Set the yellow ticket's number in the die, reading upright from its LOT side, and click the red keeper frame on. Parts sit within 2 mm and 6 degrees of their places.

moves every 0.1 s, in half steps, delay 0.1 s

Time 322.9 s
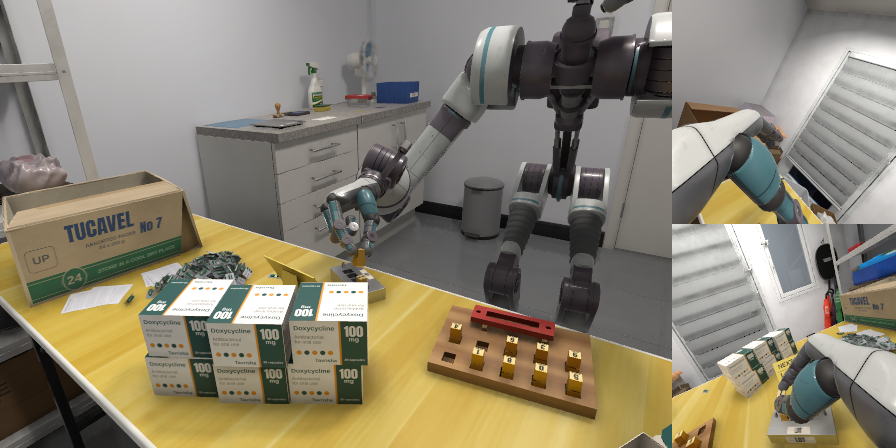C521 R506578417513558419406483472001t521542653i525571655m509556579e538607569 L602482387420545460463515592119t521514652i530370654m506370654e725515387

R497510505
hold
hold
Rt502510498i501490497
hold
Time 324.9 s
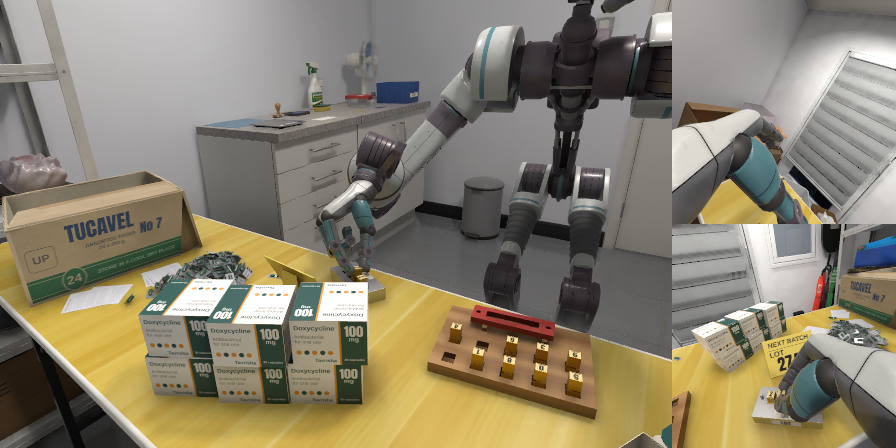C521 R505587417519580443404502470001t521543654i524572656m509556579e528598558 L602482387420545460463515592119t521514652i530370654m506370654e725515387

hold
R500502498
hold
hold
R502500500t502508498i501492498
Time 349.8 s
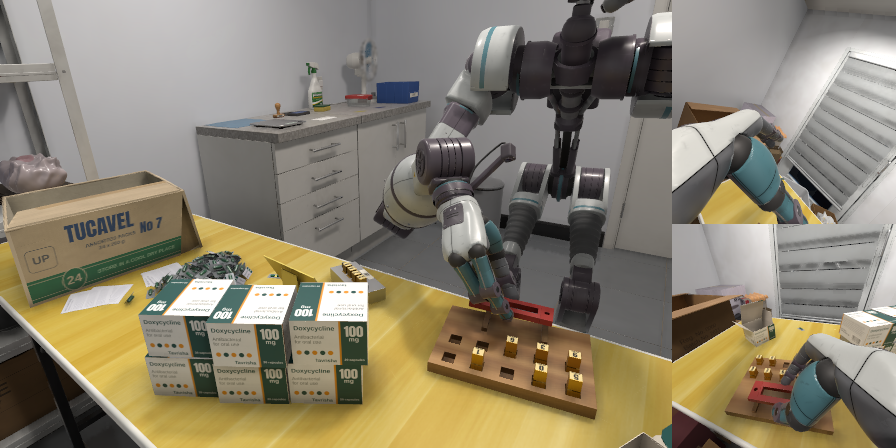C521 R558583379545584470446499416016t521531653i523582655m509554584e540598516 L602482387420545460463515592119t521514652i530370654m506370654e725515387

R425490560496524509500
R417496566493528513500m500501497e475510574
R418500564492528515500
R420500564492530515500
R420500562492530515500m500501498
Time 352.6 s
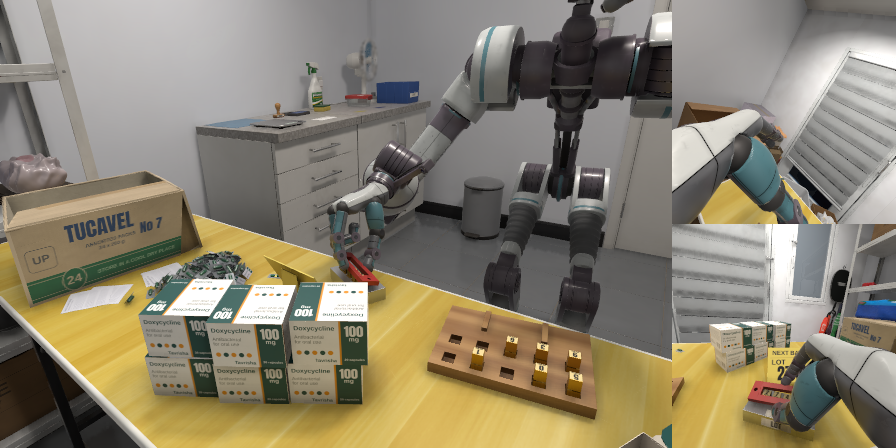C521 R505586418495582442413468463017t521531653i523582655m509556578e536605562 L602482387420545460463515592119t521514652i530370654m506370654e725515387

R494506500490500491500
R493504496498500491500
R493502494508500484500
R494502492516500471500
R493504494517500465500
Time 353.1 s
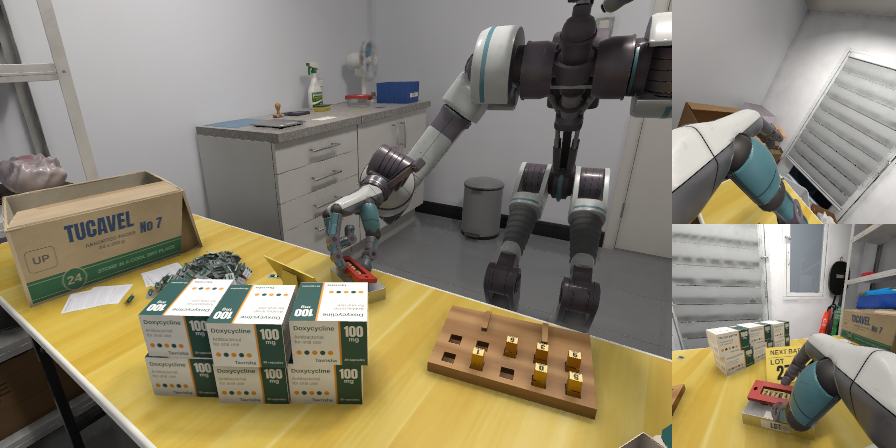C521 R504587418502579439410474464017t522531653i523582655m509556578e537606563 L602482387420545460463515592119t521514652i530370654m506370654e725515387

R495504497517500465500
R498506500512500476500e481486477
R500508500
hold
hold
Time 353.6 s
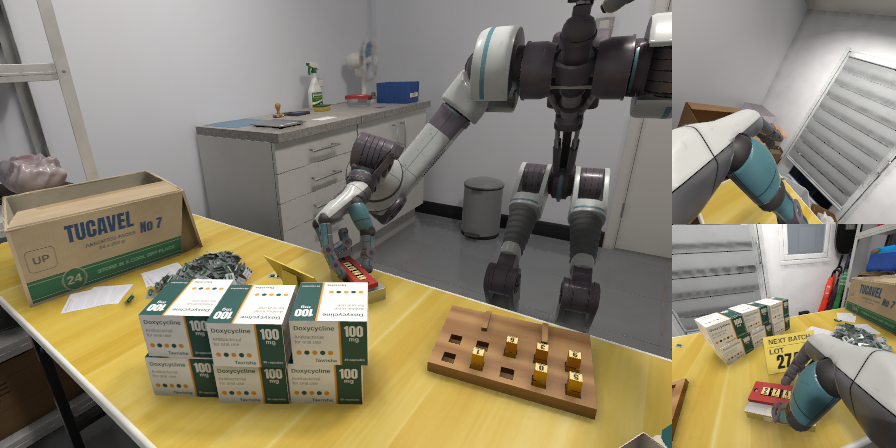C521 R504588418520583448407500463017t522531653i523582655m509556578e532603556 L602482387420545460463515592119t521514652i530370654m506370654e725515387

hold
R500506498t500508498i501492498
Rt500503499i500497499
Rt500499500i500501500
hold
R502502500
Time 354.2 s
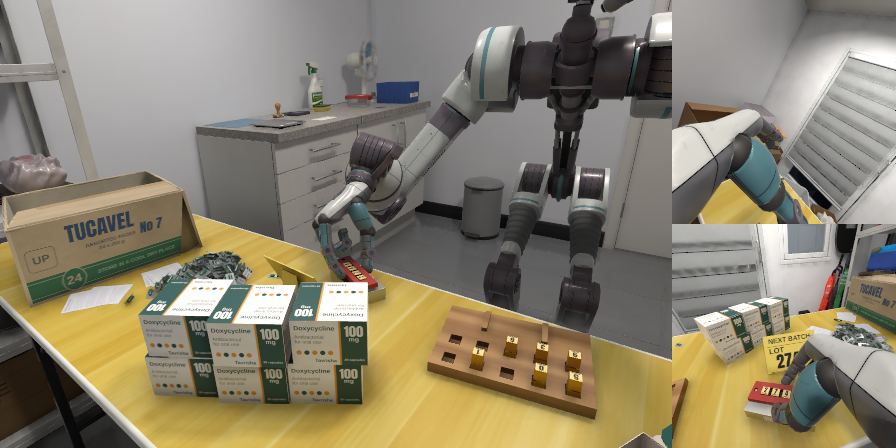C521 R504589418521583448407500463018t522531653i523584655m509556578e532602556 L602482387420545460463515592119t521514652i530370654m506370654e725515387

R502496499t500498500i500501500
R502486499501498502500t499496500i499502499
R502478499501496502500t499501500i500497499m500499515
R500480500t499506500i501493499m500499513
R500488500t500511498i502488498m500500506
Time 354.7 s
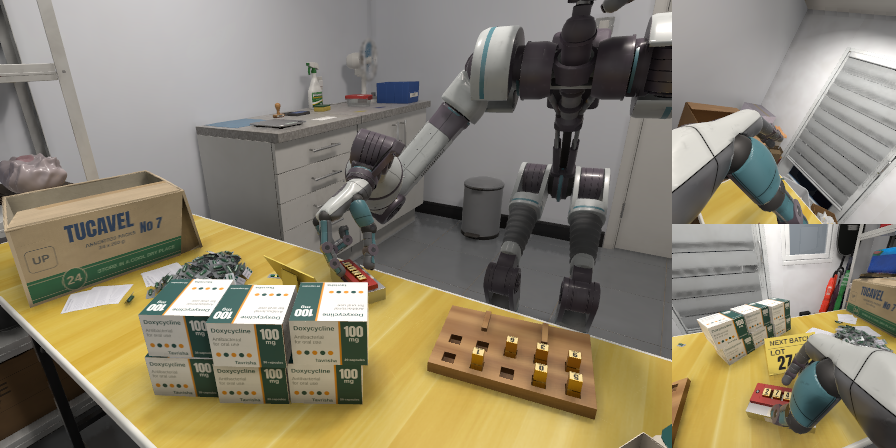C521 R504586418520583449408499462021t522528653i522585654m509555581e531601555 L602482387420545460463515592119t521514652i530370654m506370654e725515387

Rt500501500i500501500m500500504
R500500500t500501501i500501501
R500504500t499500501i499501501
R500506500t500503501i500498501
R500508500t500505500i500496500
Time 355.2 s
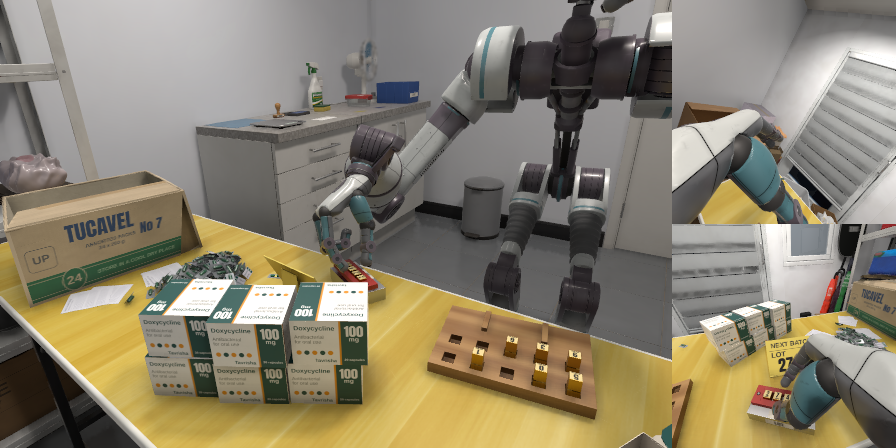C521 R504585418521583449408499461012t522535653i523580655m509554593e531601554 L602482387420545460463515592119t521514652i530370654m506370654e725515387

R500512500t500503500i500499500
R500516500t500507498i501493498m500500498
R500520500t499502500i500499500m500501500
R500524500t500503499i501497499m500500499
R500530500502500500500t500508498i501493498m500500497
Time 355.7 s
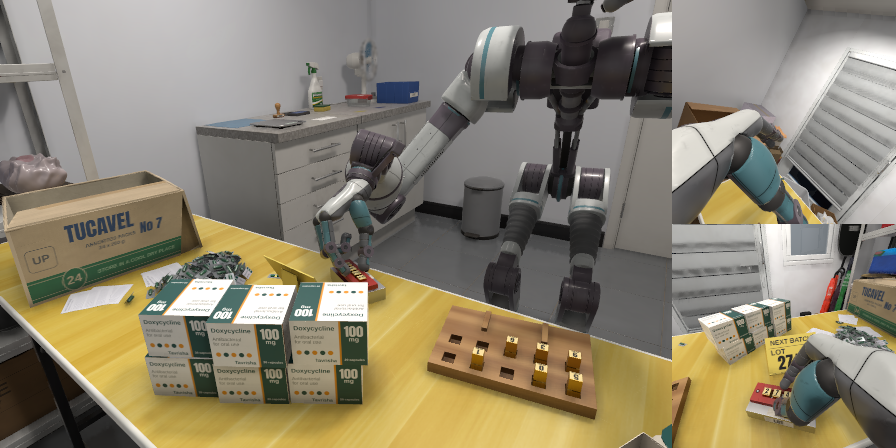C521 R504587418520583449408499461006t522539653i524577654m509554592e532602555 L603482387420545460463515592119t521514652i530370654m506370654e725515387

R500534498t500511497i501489497m500499496
R500536498m500500496
R500536498m500500496
R500534498m500500496
R501524496
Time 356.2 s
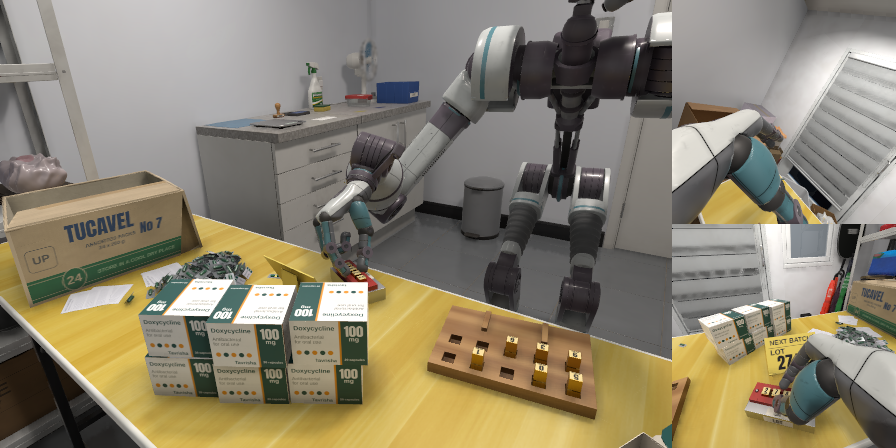C521 R504588418520583447408497461002t525542652i525576654m509554587e532603556 L603482388420544460463515592119t521514652i530370654m506370654e725515387

R501512496m500500496
R502502499
R502494499m500500496
Rm500501497
Rt499507498i501491498
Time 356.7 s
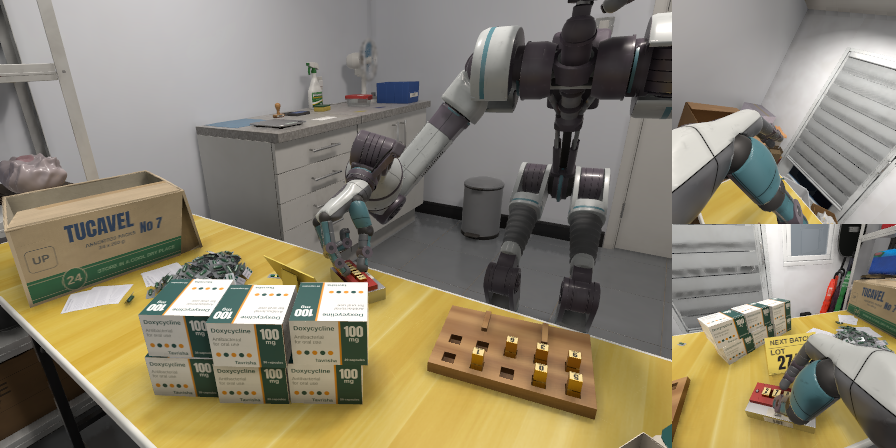C521 R504587418520584449408499461002t524542653i524576654m509554582e532602555 L602482387420545460463515592119t521514652i530370654m506370654e725515387

Ri501492498m500501498
Rt499506498
Rt499504499i501494498m500501499
Rt499503499
Ri501495498
hold
Rm500500501
R500496502
R500494502i501495499
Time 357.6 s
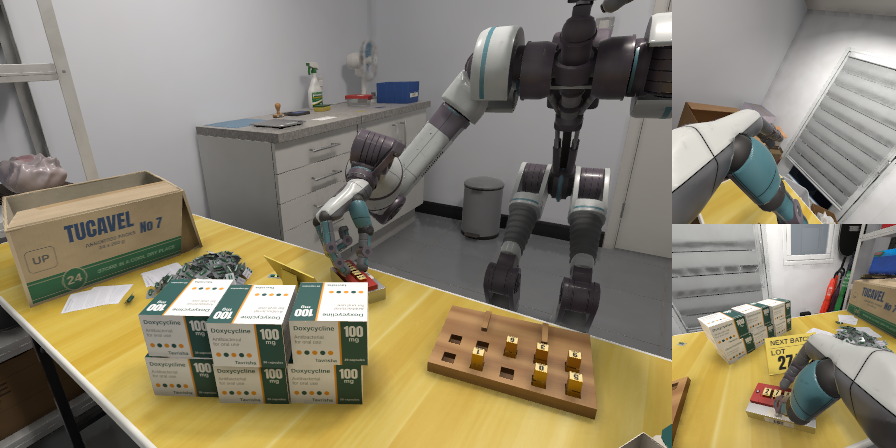C521 R504587418520584449408499462003t522542652i524576654m509556579e532602554 L602482387420545460463515592119t521514652i530370654m506370654e725515387

Rt500502499
R502496500m500499501
R500496500
R500496500t500502500
hold
